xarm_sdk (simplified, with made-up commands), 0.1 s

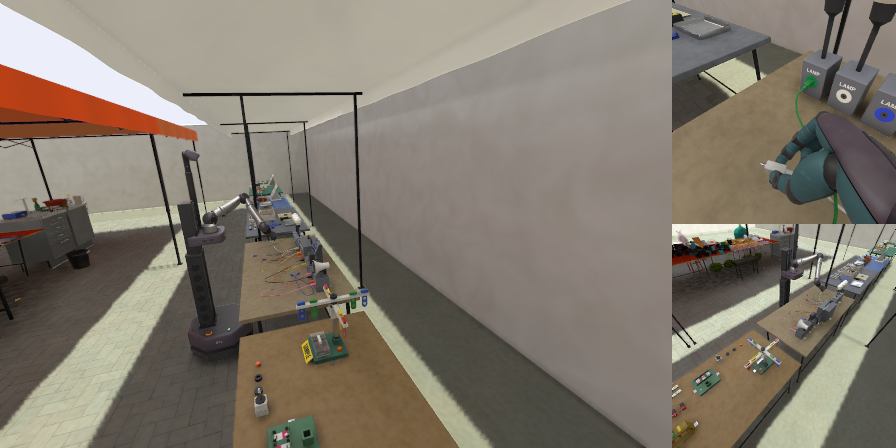R 520 118 83, -25 51 -82, 92 38 -5, 1, tips 16 34 124, 16 56 125, 7 45 63, -10 43 56, -22 42 51. Base. Camera 386 -2406 882, 28 92 -27, 95 -31 -5
arm.set_servo_cartesian([519.6, 117.6, 82.9, -176.6, -34.9, 110.3])
arm.set_gripper_position(12)
arm.move_thumb(15.8, 34.4, 124.2)
arm.move_index(16.0, 56.4, 125.4)
arm.move_middle(6.7, 45.1, 62.7)
arm.move_ring(-10.4, 42.6, 56.1)
arm.move_little(-21.9, 42.0, 50.7)
base.move(0.0, 0.0, 0.0)

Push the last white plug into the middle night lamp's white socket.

arm.set_servo_cartesian([548.6, 119.4, 85.0, -176.1, -34.2, 98.5])
arm.set_gripper_position(0)
arm.move_thumb(16.9, 47.4, 120.2)
arm.move_index(18.0, 43.4, 121.4)
arm.move_middle(6.6, 45.2, 62.7)
arm.move_ring(-10.6, 42.6, 56.1)
arm.move_little(-21.5, 42.0, 50.6)
base.move(0.2, 0.0, 0.0)
